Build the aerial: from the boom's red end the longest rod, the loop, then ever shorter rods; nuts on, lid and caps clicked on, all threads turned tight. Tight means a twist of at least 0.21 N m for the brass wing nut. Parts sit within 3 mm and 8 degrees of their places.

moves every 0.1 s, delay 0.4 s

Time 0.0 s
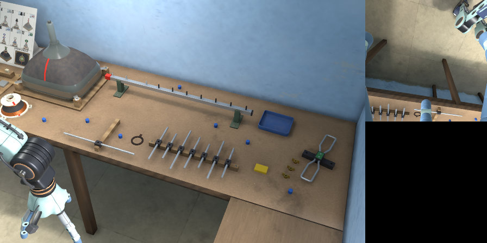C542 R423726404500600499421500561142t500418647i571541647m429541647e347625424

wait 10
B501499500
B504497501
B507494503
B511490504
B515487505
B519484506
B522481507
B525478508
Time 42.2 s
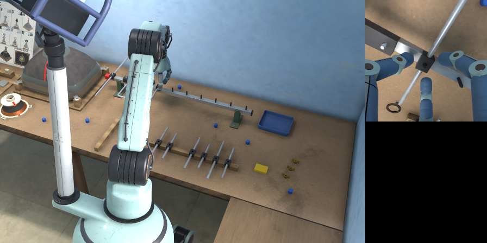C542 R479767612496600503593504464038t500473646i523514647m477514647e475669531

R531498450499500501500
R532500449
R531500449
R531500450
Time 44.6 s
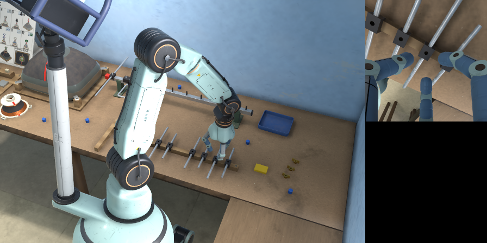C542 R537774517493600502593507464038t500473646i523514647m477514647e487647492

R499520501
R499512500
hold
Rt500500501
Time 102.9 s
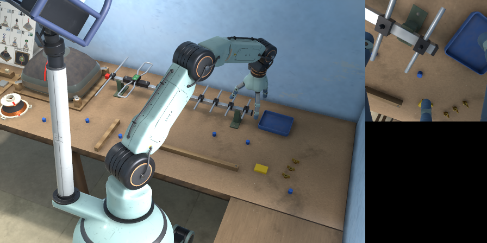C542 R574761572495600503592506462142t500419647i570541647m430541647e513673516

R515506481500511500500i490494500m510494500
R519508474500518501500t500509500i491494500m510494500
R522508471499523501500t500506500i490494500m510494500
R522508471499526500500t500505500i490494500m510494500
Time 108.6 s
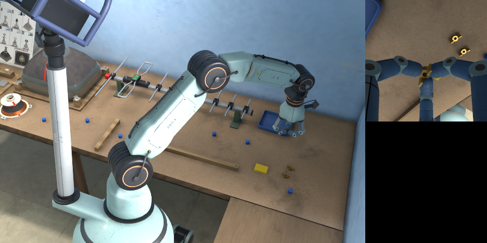C542 R596759532500600500487500401009t500486632i510506631m490506632e517667502

R450500533500471501500
R449500533500471501500
R450500533500471500500
R450500534500470500500
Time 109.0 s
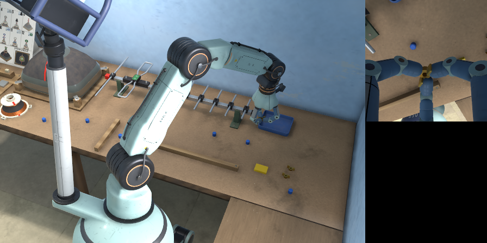C542 R574759546500600500528500404009t500486632i510506631m490506632e504660505

R450500533500469501500
R450500533500470501500
R450500533501471501500
R451500533501471501500
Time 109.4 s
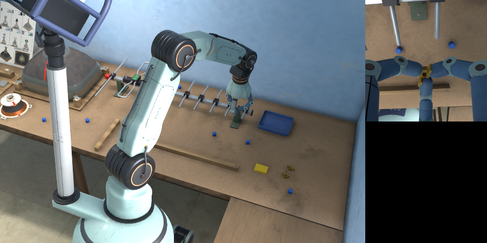C542 R555759559501600500563499422009t500486632i510506631m490506632e496657507

R451500533500471501500
R450500533500472501500
R450500533501473501500
R450500533501474500500
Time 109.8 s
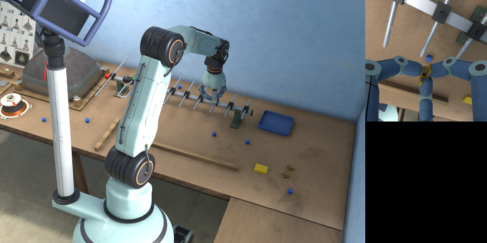C542 R532759574501600500591499459009t500486632i510506631m490506632e489656510

R450500533500475500500
R449500533500476501500
R450500533500478501500
R451501533501479501500
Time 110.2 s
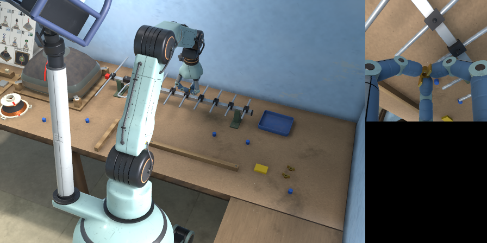C542 R510759588500600500600500502009t500486632i510506631m490506632e483657515

R451503532501481501500
R453507531501484501500
R462513526501488500500
R478518515500492500500t500506496i496496498m506494496
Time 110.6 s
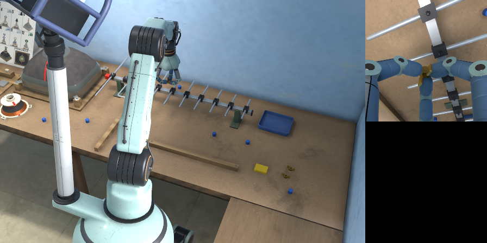C542 R487759603501600499593500538009t500486632i510506631m490506632e476662524

R490516506
R497508502501499501500
R500502500
hold
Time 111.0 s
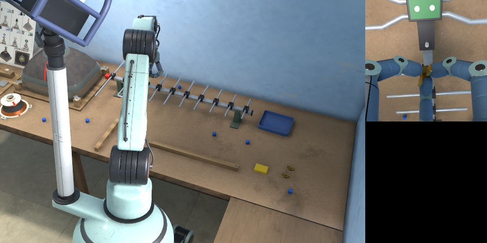C542 R467762616501600500581500559009t500486632i510506631m490506632e469671534

Rt500505497i498498498m503496497
R500501500
R500503500
R500505500
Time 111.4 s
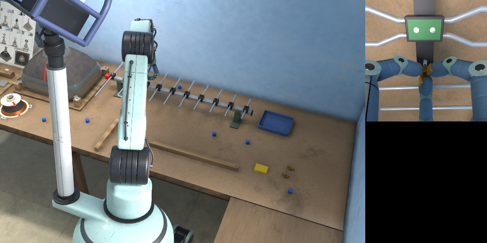C542 R465767618500600500578500562009t500486632i510506632m490506632e468673536

R500506500
R500506500
R500505500
R500505500
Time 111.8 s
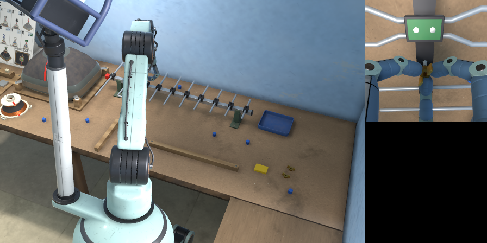C542 R465768618500600500578500562010t500486632i511507632m490506632e468673536

R500506500
R500506500
hold
Rt500506496i497496498m504496497
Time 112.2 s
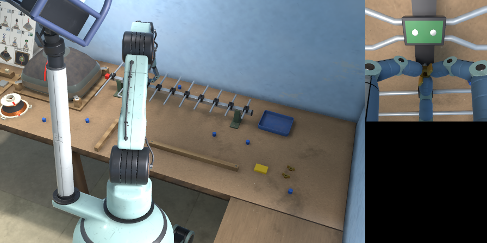C542 R465770618500600500578500562010t500486632i511507632m490506632e468674537

Ri496496497m505495497
Ri495495496m505495496
Rt500504498i497497498m503497498
Rt500501500i499500500m501500500
Rt500498500i502501500m498501500
Rt500496500i504502500m496502500
Rt500493500i508504500m492504500
R500500500t500492501i508504501m492505501
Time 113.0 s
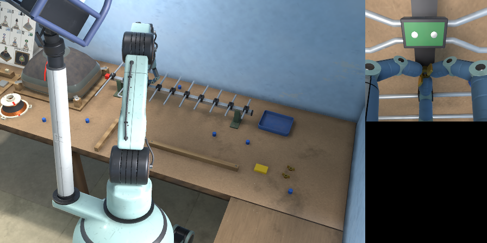C542 R465772618500600500578500562010t500485632i511507632m490505632e468675537

Rt500496500i505503501
Rm498502501
Rt500501500
R500499500t500501500
R500495500
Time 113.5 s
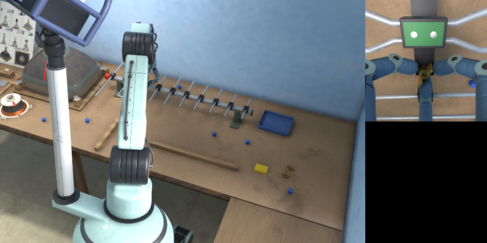C542 R465772618500600500578500562026t500477633i518510632m482510632e468675537

R500486500
R506479496500502500500
R519477485500507500500
R533482474500512500500
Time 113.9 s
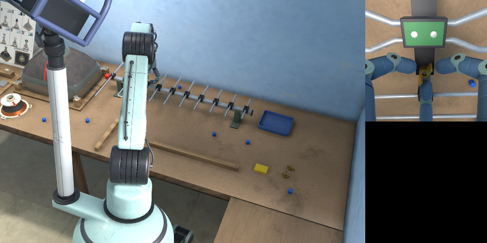C542 R465771618500600500578500562028t500478633i519511633m481511633e468675537

R544489467500516500500
R549496463499520500500
R550499462499522500500
R549500463499523500500
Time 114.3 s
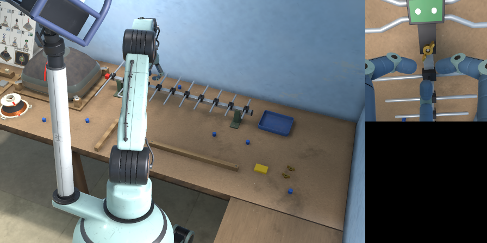C542 R473762612500600501584500554028t500478632i519511633m481511633e471667530

R550500462499525499500
R549500462499527499500
R549500463499528500500
R550500463500529500500
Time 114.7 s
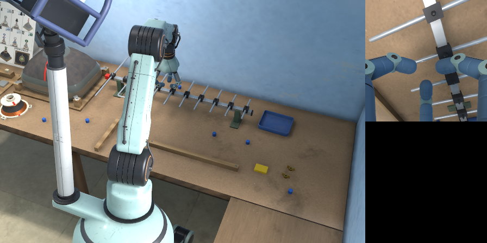C542 R494761595499600500597501524028t500478632i519511633m481511633e479659519

R550500463500530499500
R549500462499530499500
R549500463499530500500
R550500463499531500500
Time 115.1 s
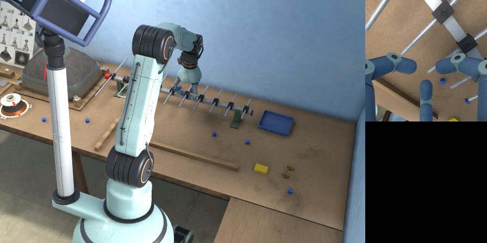C542 R514761581499600500599501487028t500478632i519511633m481511633e483655512

R549500463499532499500
R549500463499532499500
R549500463499531499500
R550501462499531500500
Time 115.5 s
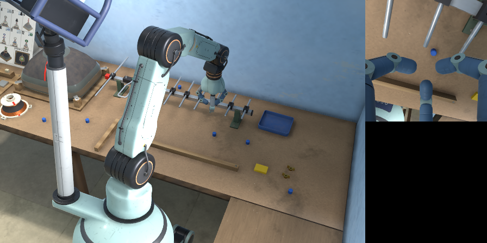C542 R536761564499600501583501444028t500478632i519511633m481511633e488653506

R550501463500530500500
R549500463500529499500
R550500462499529499500
R550500463499528499500
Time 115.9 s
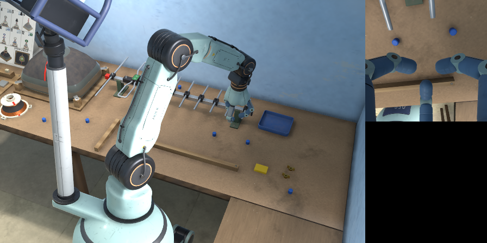C542 R558761547499600500546500411028t500478632i519511633m481511633e495654503

R550501463499526500500
R549506463500525500500
R546516465500523499500
R540529470499521499500
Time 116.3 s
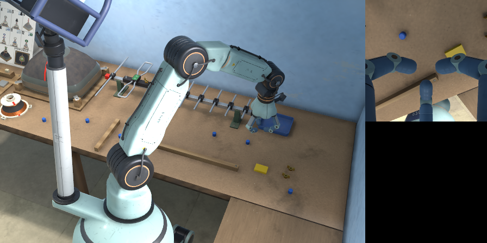C542 R582761528499600500497500400028t500478632i519511633m481511633e510660499

R529543479499519499500
R518549487500515499500
R508540495500510499500
R502527499500506499500
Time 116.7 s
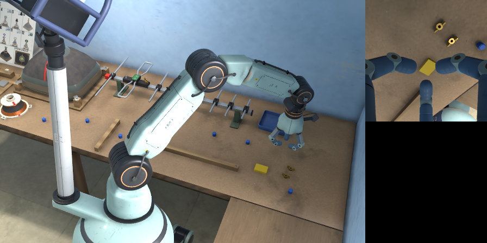C542 R602768513499600500462500408028t500478632i519511633m481511633e525670495

R499513501500503499500
hold
hold
hold
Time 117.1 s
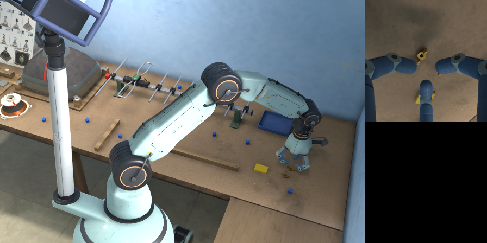C542 R607785509500600500446500416028t500478632i519511633m481511633e533679495

R500510503
R500519505500501500500
R500521504
R500518501
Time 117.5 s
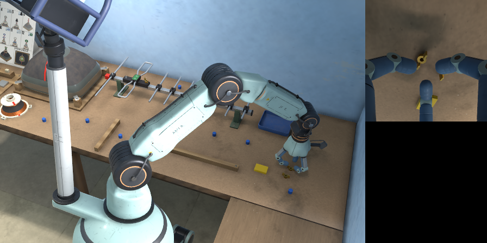C542 R607786509500600500446500416028t500478632i519511633m481511633e533679496

R500510500
hold
hold
Rt500505500i496497500m504498500
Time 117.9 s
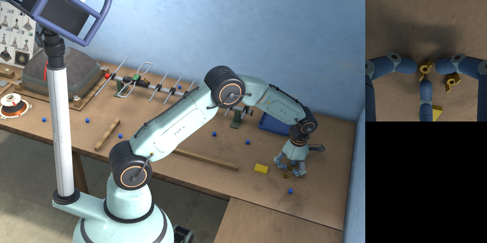C542 R607793511500600500445500417028t500478632i519511633m481511633e535682497

hold
Rm504498500
Rt500504500i496498500m504498500
Ri496498501m504498501
Rt500503501m504498501
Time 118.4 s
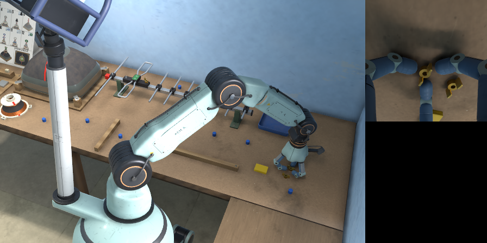C542 R607794511500600500445500417022t500481632i516509632m484509632e536683497

Rt500499500i496498500m504498500
Ri501500500m504497500
Rt500502499i498499499m501498499
Rt500505498i496497497m503498497
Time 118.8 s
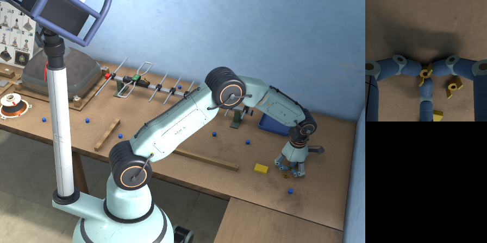C542 R607794511500600500445501417013t500485633i513507633m488508633e536683497

Rt500508496i492495495m505496495
Rm506496495
R499495500
R499484500
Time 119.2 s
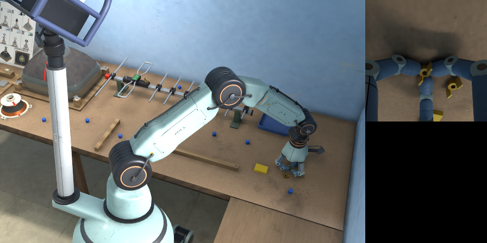C542 R607794511500600500445501417012t500484633i512507632m490506632e536683497

R500469500500499500500
R500457500500496500500
R495449503500493501500t500504498i496496497m503498498
R487445509500491501500
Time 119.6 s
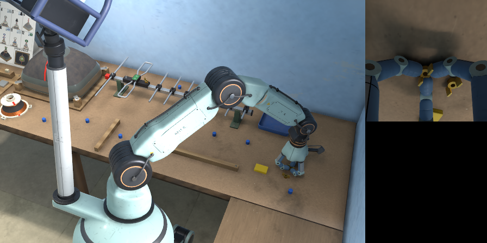C542 R607791511500600500445500417009t500486632i511507632m490506631e535681497

R475451517499489500500i495495497m504498498
R462464526499488500500t500505497i495494496m505497497
R453478533500487501500t500506496i494494495m506497496
R451491535500486501500
